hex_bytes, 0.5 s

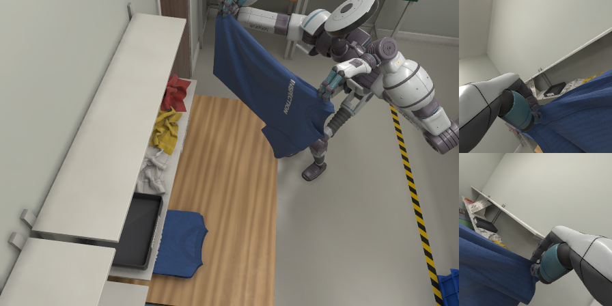R 43 857 1362, -46 81 -36, -65 -58 -49, 0, tips 22 51 151, 31 70 154, 6 67 153. L 405 859 893, -46 82 -35, 65 57 50, 1, tips 25 -49 152, 29 -72 155, 6 -69 154. Base. Camera 2194, 5 81 58, 100 -7 0

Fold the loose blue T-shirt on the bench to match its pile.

800800800800800800FFF800800800800800800800800800800800800800800800FFF8008008008008008008008008007E8B726E0
